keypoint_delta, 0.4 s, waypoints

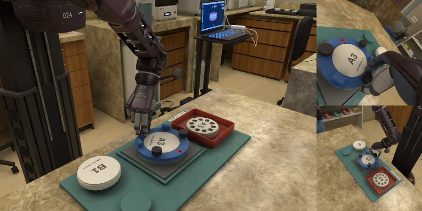R -34 363 583, 0 100 1, -30 1 -95, 33, tips 12 16 104, 20 61 105, 5 62 105, -9 34 51, -18 33 47. Base. Camera 427, 0 45 89, 100 0 0

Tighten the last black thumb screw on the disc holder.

R502500500464501493530501504t500500500i500500500m500499500r500500503l500500502 B500500500
